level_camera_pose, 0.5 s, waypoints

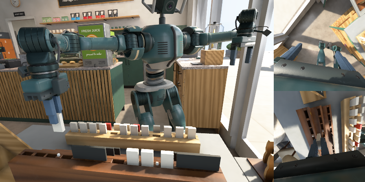R -239 189 374, 1 100 0, 16 0 99, 11. L 518 108 750, 0 100 0, -91 0 -42, 110. Base. Camera 414, -1 30 95, 100 5 0
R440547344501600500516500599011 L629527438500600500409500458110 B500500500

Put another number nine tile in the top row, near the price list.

R427549337499600500516500599000 L630527438
